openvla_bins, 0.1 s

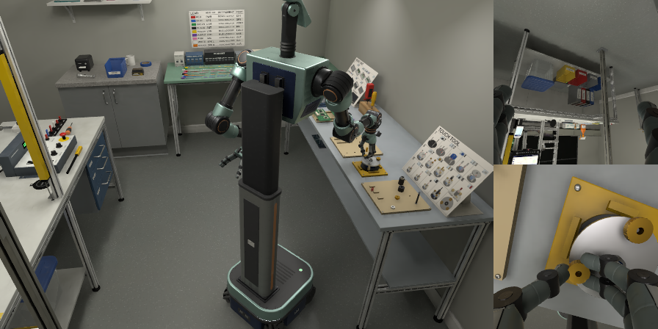R 674 -53 2007, 1 84 54, 48 47 -74, 9, tips 0 -13 144, 12 13 146, -12 13 146. L -95 30 1965, -59 80 -5, 62 42 -67, 126, tips 0 75 145, 12 -74 147, -12 -74 147. Base. Camera 1964, -1 -84 -54

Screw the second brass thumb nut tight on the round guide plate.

128 128 128 127 163 151 1 128 128 128 128 128 128 128 128 128 128 128 128 128 128 128 255 128 128 128 128 128 128 128 128 128 128 128 128
